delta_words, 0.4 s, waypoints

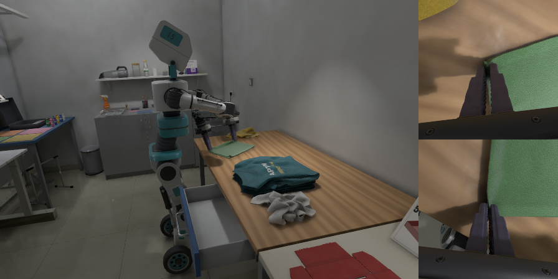R -23 551 1583, 29 95 -10, 64 -27 -72, 4. L 170 550 1763, 15 96 -24, 66 -28 -70, 8. Base. Camera 1381, -1 29 96, 100 5 0

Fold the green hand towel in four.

R left 3 up 4 away 3 open 38 L left 3 up 4 away 4 tipaway 0 open 40
